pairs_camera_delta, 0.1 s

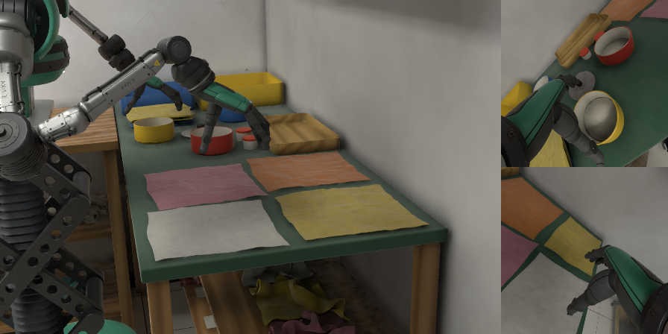R -34 -43 1306, 4 95 31, 98 -10 19, 96, tips 15 -12 123, 21 106 124, 4 106 125, -13 107 122, -28 104 102. L -289 -163 1976, 4 95 31, -100 6 -4, 96, tips 15 32 112, 21 -125 111, 4 -126 113, -12 -126 109, -29 -120 89. Base. Camera 533, -4 -95 -31

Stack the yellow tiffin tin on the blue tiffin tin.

R: position x=+0 y=+0 z=+0 | L: position x=+0 y=+17 z=+4 thumb thumb_x=+0 thumb_y=+0 thumb_z=+0 index index_x=+0 index_y=+0 index_z=+0 middle middle_x=+0 middle_y=+0 middle_z=+0 ring ring_x=+0 ring_y=+0 ring_z=+0 little little_x=+0 little_y=-1 little_z=-1 | base forward=+0 left=+0 turn_left=+0.0
